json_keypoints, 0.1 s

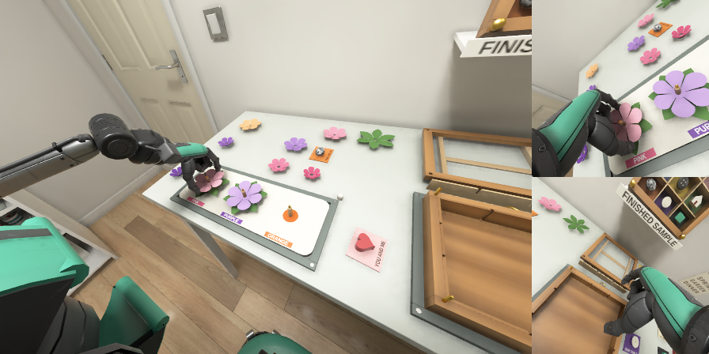R 481 -216 970, 0 0 -100, 100 -1 0, 57, tips 15 -2 124, 15 96 125, 6 43 74, -10 40 66, -22 39 59. L 393 394 854, 1 -1 -100, -100 -2 -1, 44, tips 15 -6 124, 15 -86 125, 6 -43 70, -9 -40 62, -21 -40 56. Base. Head 31 30. Camera 202 47 1163, 57 45 -69, 50 -86 -15
{"right": {"points": [481.0, -216.0, 1089.7, 442.2, -215.9, 969.8, 519.2, -216.3, 969.7], "thumb": [15.1, -2.3, 124.0], "index": [14.9, 95.9, 125.0], "middle": [6.2, 43.4, 73.8], "ring": [-9.5, 39.9, 65.7], "little": [-21.6, 39.2, 59.2]}, "left": {"points": [392.5, 394.5, 974.1, 361.1, 393.3, 853.9, 425.2, 394.4, 854.3], "thumb": [15.0, -5.6, 124.4], "index": [15.4, -86.0, 125.3], "middle": [6.1, -43.4, 69.6], "ring": [-9.5, -40.5, 62.3], "little": [-20.9, -40.1, 56.1]}, "base": [0.0, 0.0, 0.000], "head": [0.544, 0.519]}

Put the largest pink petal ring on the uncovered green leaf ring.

{"right": {"points": [481.2, -216.1, 1089.9, 442.3, -216.0, 970.0, 519.6, -216.4, 969.8], "thumb": [15.2, -2.9, 124.0], "index": [15.0, 96.1, 125.0], "middle": [6.2, 43.4, 74.0], "ring": [-9.6, 39.8, 65.7], "little": [-21.3, 39.3, 58.4]}, "left": {"points": [392.6, 394.4, 974.2, 359.4, 393.2, 854.1, 427.0, 394.4, 854.4], "thumb": [15.0, -2.6, 124.4], "index": [15.4, -89.0, 125.3], "middle": [6.0, -43.4, 69.5], "ring": [-9.5, -40.5, 62.2], "little": [-20.6, -40.2, 56.0]}}
